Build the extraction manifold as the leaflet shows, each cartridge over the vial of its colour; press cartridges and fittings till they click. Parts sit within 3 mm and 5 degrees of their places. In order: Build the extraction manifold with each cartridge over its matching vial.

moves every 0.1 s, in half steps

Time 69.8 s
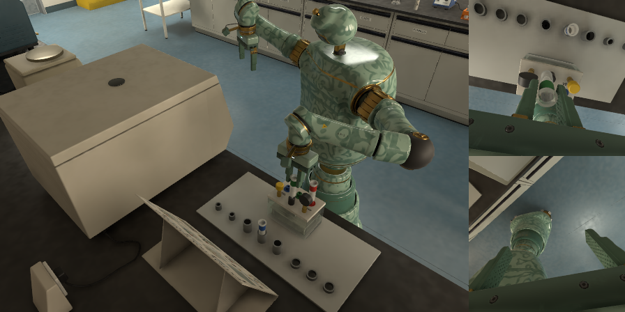C540 R511659591500600499463500593110e512634657 L543689446499600499428500569027e612643424

L547534577
L535542558
L519530532
L507510510501500499500
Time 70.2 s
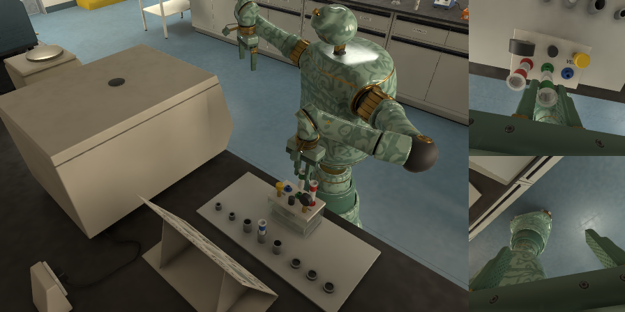C540 R511659591500600499463500593110e512634657 L550696458499600499428500570027e614645424

hold
L501500501
hold
L499508501
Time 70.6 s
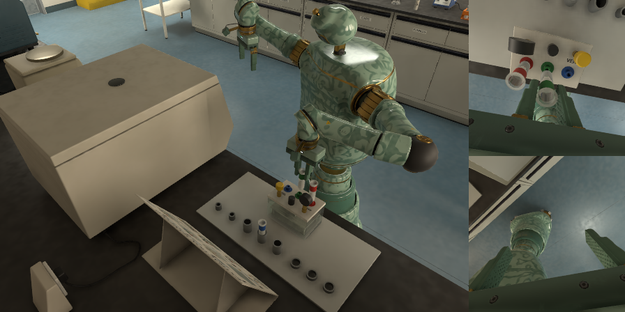C540 R511659591500600499463500593110e512634657 L551696458500600499428500570027e614645424

L496516501
L497518500
L500518500
L500520500
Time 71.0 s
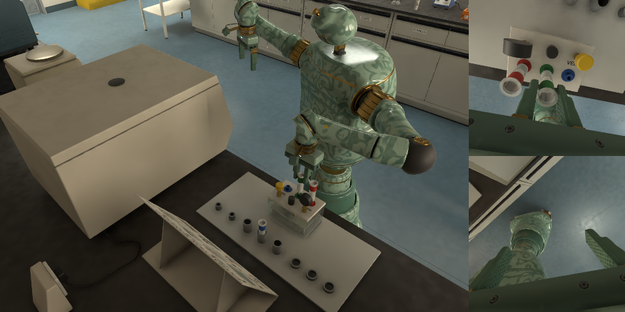C540 R511659591500600499463500593110e512634657 L550700458500600499428500570027e613646424

L500522500
L500526500
L500530500
L501524499
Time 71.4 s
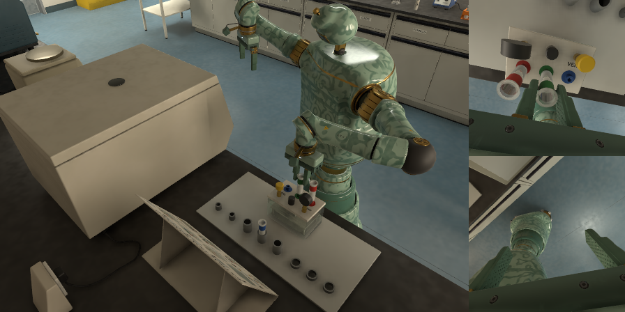C540 R511659592500600499463501593110e512634657 L550702458499600499428500570027e613647423

hold
hold
L501512499
L500502500501500499510
L500500500501500499508
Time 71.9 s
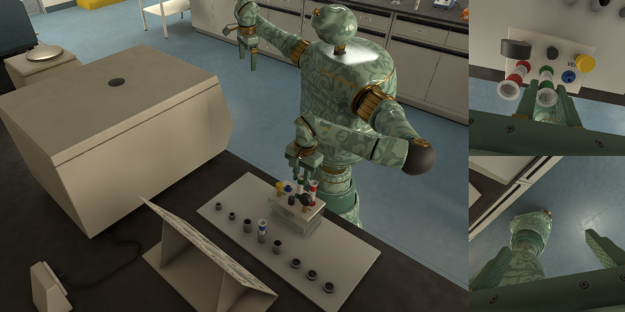C540 R511659591500600499463500593110e512634657 L550702458500600500428500570037e613647423

hold
hold
L501494501
L500476500
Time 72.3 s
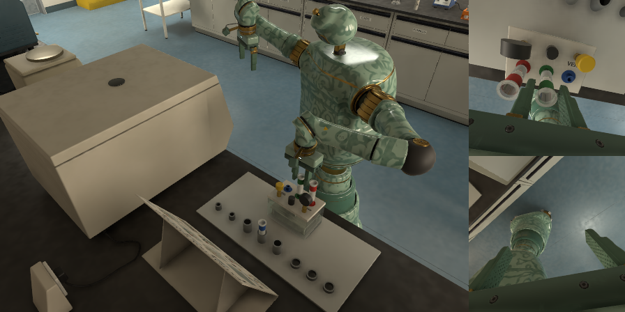C540 R511659591500600499463500593110e512634657 L550702459500600500428500570035e613647423

L499454499
L490440493
L475438482500498500509
L452454463
